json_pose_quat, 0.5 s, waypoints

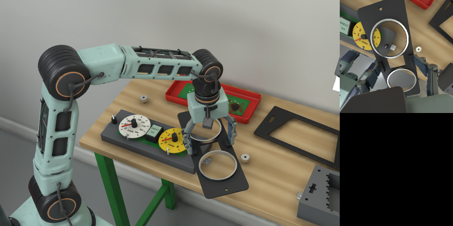R 419 -205 85, 0 -1 -100, 76 -65 0, 107. Base. Camera -358 -755 1163, 53 47 -70, 59 -80 -9
{"arm": {"position": [0.419, -0.205, 0.085], "rotation": [0.003, 0.910, 0.415, -0.003], "gripper": 0.107}, "base": [0.000, 0.000, 0.000]}

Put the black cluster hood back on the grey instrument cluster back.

{"arm": {"position": [0.417, -0.062, 0.086], "rotation": [-0.001, 0.751, 0.661, -0.004], "gripper": 0.096}}
